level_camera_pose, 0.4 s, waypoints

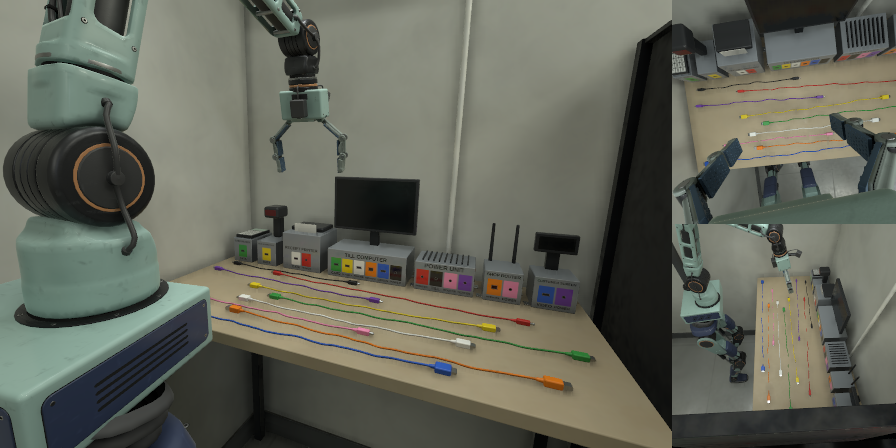R -60 29 804, 7 98 20, 97 -2 -26, 138. Base. Camera 363, 0 19 98, 100 -2 0
R485507451507598520597498474138 B500500500

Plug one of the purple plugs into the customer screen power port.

R484508452506598521596500474138
